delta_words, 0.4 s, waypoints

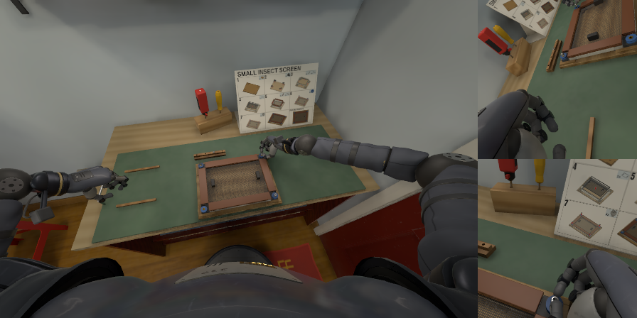R 104 584 437, -50 86 -9, -19 0 98, 0, tips 17 35 107, 19 55 109, 7 44 68, -10 41 61, -21 40 55. L -404 499 212, 0 100 0, -67 0 -74, 8, tips 17 -31 106, 18 -64 108, 6 -44 74, -10 -40 66, -22 -39 59. Base. Head 0 55. Camera 1456, 0 82 57, 100 0 0

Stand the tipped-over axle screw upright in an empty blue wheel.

R down 3 away 2t501503499i500498498m500500500r500500500l500500500 L right 0 tipaway 0 close 1i500500500m500500500r500500499l500500500 B500500500
